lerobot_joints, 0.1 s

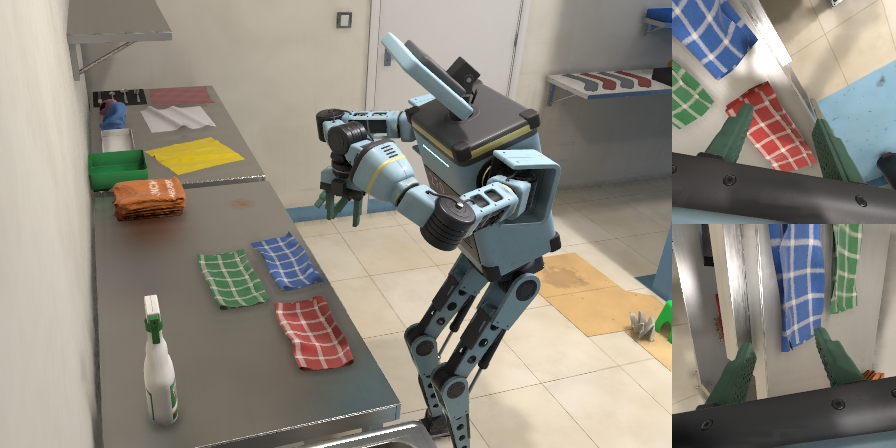R joints 101 42 -86 141 38 -88 -8, 437 -104 1010, 68 19 -71, 69 20 70, 60. L joints 115 37 -69 97 -84 113 -72, 489 194 1135, 1 0 -100, -71 70 -1, 60. Torso joints 452. Base. Camera 989 1585 1887, -29 -84 -46, -95 31 3
{"right_j1.pos": 100.6, "right_j2.pos": 41.5, "right_j3.pos": -86.5, "right_j4.pos": 140.7, "right_j5.pos": 38.2, "right_j6.pos": -88.1, "right_j7.pos": -8.1, "right_grip.pos": 54, "left_j1.pos": 115.1, "left_j2.pos": 36.8, "left_j3.pos": -68.6, "left_j4.pos": 97.3, "left_j5.pos": -84.0, "left_j6.pos": 112.9, "left_j7.pos": -72.5, "left_grip.pos": 55, "t1.pos": 452.0, "forward.pos": 0.0, "left.pos": 0.0, "turn_left.pos": 0.0}

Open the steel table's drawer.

{"right_j1.pos": 95.4, "right_j2.pos": 44.4, "right_j3.pos": -91.8, "right_j4.pos": 142.9, "right_j5.pos": 24.4, "right_j6.pos": -83.7, "right_j7.pos": -7.4, "right_grip.pos": 54, "left_j1.pos": 115.2, "left_j2.pos": 36.8, "left_j3.pos": -68.5, "left_j4.pos": 97.3, "left_j5.pos": -84.0, "left_j6.pos": 113.0, "left_j7.pos": -72.4, "left_grip.pos": 55, "t1.pos": 451.5, "forward.pos": 0.0, "left.pos": 0.0, "turn_left.pos": 0.0}
